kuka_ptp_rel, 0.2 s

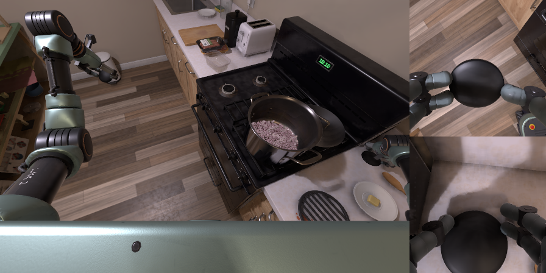R joints 7 55 57 26 -53 136, 437 -793 935, 22 -56 -80, -88 -47 9, 52, tips 0 -36 146, 12 33 146, -12 34 146. L joints 51 23 76 20 -104 68, 681 406 1178, 40 2 -91, -24 -96 -12, 48, tips 0 32 132, 12 -33 134, -12 -33 134. Torso joints 834. Base. Head 0 57. Camera 124 -1 1582, 54 0 -84, 0 -100 0

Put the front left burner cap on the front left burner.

R: PTP_REL {A1 -5.54, A2 1.67, A3 6.49, A4 0.40, A5 -1.56, A6 5.50}
R: GRIP(52.0)
L: PTP_REL {A1 0.03, A2 -0.02, A3 -0.06, A4 -0.03, A5 0.02, A6 -0.02}
L: GRIP(33.7)
